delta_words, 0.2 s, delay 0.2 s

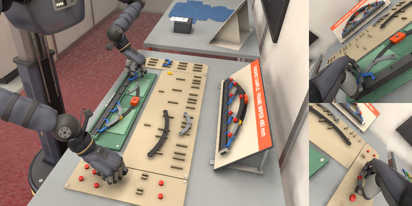R -120 659 533, 0 100 1, 98 0 -19, 3, tips 18 33 107, 18 59 108, 7 44 74, -10 41 66, -21 39 60. L -72 635 1100, 1 100 -7, -96 3 28, 4, tips 17 -33 107, 18 -59 108, 6 -45 62, -10 -43 56, -22 -42 51. Camera 658, 1 58 81, 100 -2 0

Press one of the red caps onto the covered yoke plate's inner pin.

R right 0 close 3t501504497i501494496m500500497r500500497l500500497 L down 7 close 4t501495497i501508496m500501501r500501500l500500500
